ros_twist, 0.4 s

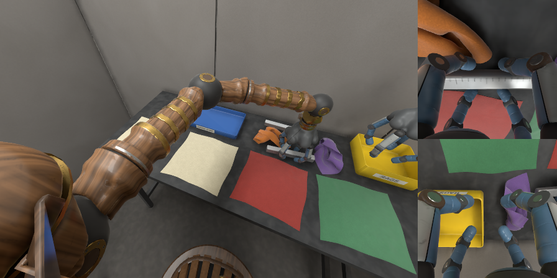R 660 -479 179, 0 0 -100, 76 65 0, 69, tips 0 -44 179, 44 0 179, 0 44 179, -44 0 179. L 685 -209 20, 0 0 -100, 71 -70 0, 60, tips 0 39 179, 40 0 179, 0 -40 179, -40 0 179. Base. Head 18 48. Camera 112 20 654, 63 21 -75, 31 -95 0

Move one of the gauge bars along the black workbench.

right_twist: {linear: {x: 0.000, y: 0.000, z: 0.000}, angular: {x: 0.00, y: 0.00, z: 0.00}}
right_gripper: {position: 0.069}
right_thumb: {thumb_x: 0.000, thumb_y: 0.000, thumb_z: 0.000}
right_index: {index_x: 0.000, index_y: 0.000, index_z: 0.000}
right_middle: {middle_x: 0.000, middle_y: 0.000, middle_z: 0.000}
right_ring: {ring_x: 0.000, ring_y: 0.000, ring_z: 0.000}
left_twist: {linear: {x: 0.000, y: 0.000, z: 0.000}, angular: {x: 0.00, y: 0.00, z: 0.00}}
left_gripper: {position: 0.031}
left_thumb: {thumb_x: 0.000, thumb_y: -0.015, thumb_z: -0.005}
left_index: {index_x: -0.019, index_y: 0.000, index_z: -0.007}
left_middle: {middle_x: 0.000, middle_y: 0.020, middle_z: -0.006}
left_ring: {ring_x: 0.019, ring_y: 0.000, ring_z: -0.007}
cmd_vel: {linear: {x: 0.000, y: 0.000}, angular: {z: 0.000}}
head: {pan: 0.00, tilt: 0.00}
